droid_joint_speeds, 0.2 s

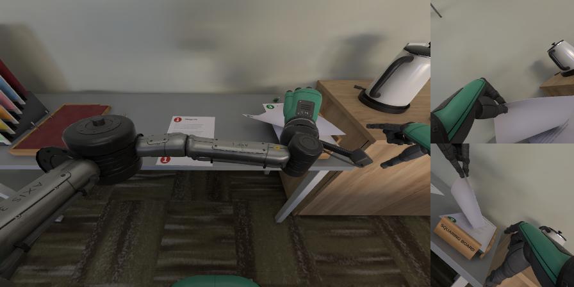R joints 56 113 -73 113 45 13 47, 480 -473 146, 52 11 -85, 83 17 53, 72, tips 15 -12 123, 15 106 124, 6 44 75, -10 40 67, -21 39 60. L joints 88 -2 -93 92 -13 -75 93, 543 -241 227, 74 -29 -61, -57 21 -79, 0, tips 13 -42 126, 17 -52 126, 6 -45 63, -10 -43 56, -22 -42 51. Torso joints 195. Base. Head 0 36. Camera 168 0 482, 69 0 -73, 0 -100 0

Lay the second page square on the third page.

[0.01, -0.05, 0.01, -0.01, 0.00, -0.05, -0.01, 0.26, 0.000, 0.000, 0.000, 0.000, 0.000, 0.000, 0.000, 0.000, 0.000, 0.000, 0.000, 0.000, 0.000, 0.000, 0.000, -0.71, -0.02, 0.03, -0.61, -1.15, 0.55, 0.33, 1.00, 0.000, 0.000, 0.000, 0.000, 0.000, 0.000, 0.000, 0.000, 0.000, 0.000, 0.000, 0.000, 0.000, 0.000, 0.000, 0.005, 0.000, 0.000, 0.00, 0.00, 0.00]
